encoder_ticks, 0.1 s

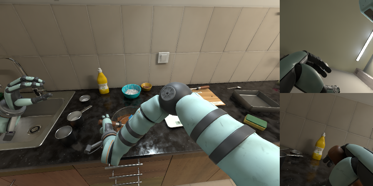R joints 104 5 -118 94 40 -95 -164, 482 149 103, 54 49 -68, 82 -16 55, 48, tips 12 9 105, 18 70 106, 3 70 105. L joints 95 90 -119 104 -84 -111 -109, 407 254 374, 21 -98 5, 15 -2 -99, 30, tips 13 -18 104, 18 -61 106, 3 -60 105. Torso joints 328. Base. Head -6 33. Camera 107 -6 564, 80 -8 -59, -10 -100 1
3236,2100,700,3121,2509,972,177,48,12,9,105,18,70,106,3,70,105,3133,3066,693,3236,1091,782,803,30,13,-18,104,18,-61,106,3,-60,105,328,0,0,2048,1984,2426

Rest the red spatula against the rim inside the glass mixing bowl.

3236,2100,700,3120,2509,972,177,48,12,9,105,18,70,106,3,69,105,3133,3066,693,3236,1091,782,803,30,13,-18,104,17,-61,106,3,-61,105,328,0,0,2048,1985,2426
